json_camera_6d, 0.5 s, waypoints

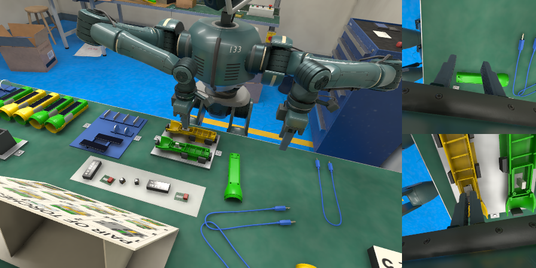R -54 -38 784, -4 70 71, -29 68 -68, 5. L 245 18 651, -7 74 67, -26 64 -73, 44. Base. Camera 571, 6 -74 -67
{"right": {"position": [-0.054, -0.038, 0.784], "rotation": [0.957, 0.234, -0.171, -0.287, 0.676, -0.679], "gripper": 0.005}, "left": {"position": [0.245, 0.018, 0.651], "rotation": [0.962, 0.225, -0.154, -0.265, 0.635, -0.726], "gripper": 0.044}, "base": [0.000, 0.000, 0.000]}

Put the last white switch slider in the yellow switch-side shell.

{"right": {"position": [-0.055, -0.032, 0.789], "rotation": [0.957, 0.237, -0.168, -0.286, 0.663, -0.692], "gripper": 0.005}, "left": {"position": [0.245, 0.019, 0.651], "rotation": [0.962, 0.225, -0.154, -0.265, 0.635, -0.725], "gripper": 0.044}, "base": [0.000, 0.000, 0.000]}
